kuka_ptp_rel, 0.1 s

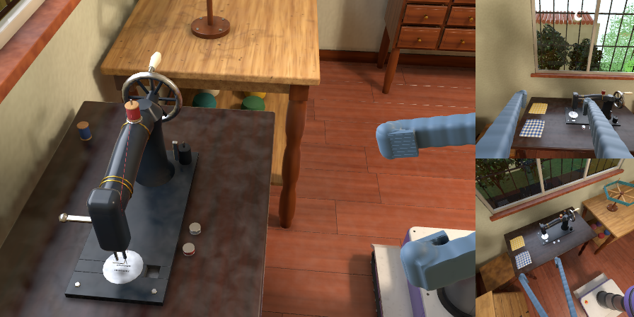R joints 15 46 133 -106 68 5, 517 -505 440, 2 -93 -37, -100 1 -9, 169. Torso joints 422. Camera 881 -644 815, -73 -8 -68, -10 99 0

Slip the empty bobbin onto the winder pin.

PTP_REL {A1 0.82, A2 1.41, A3 -5.46, A4 7.46, A5 -0.20, A6 -0.47}
GRIP(163.9)
